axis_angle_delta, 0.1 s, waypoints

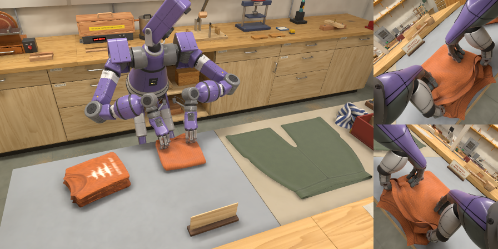R 481 -65 835, -6 -2 -100, 97 25 -6, 50, tips 15 14 124, 21 80 125, 4 80 125, -13 80 122. L 481 70 836, -6 1 -100, -97 24 6, 50, tips 15 -14 124, 21 -79 125, 4 -80 125, -13 -80 122. Base. Camera 1527 -324 1721, -76 28 -58, 33 94 2

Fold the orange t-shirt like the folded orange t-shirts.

right position: 0.0 0.0 -0.5; thumb: 0.0 -0.1 0.0; index: 0.1 0.1 0.0; middle: 0.0 0.0 0.0; ring: 0.0 0.0 0.0
left position: 0.0 0.0 -0.6; gripper: 5.0; thumb: 0.0 0.0 0.0; index: 0.0 0.0 0.0; middle: -0.1 -0.1 0.0; ring: 0.0 0.0 0.0
base: 0.0 0.0 0.0
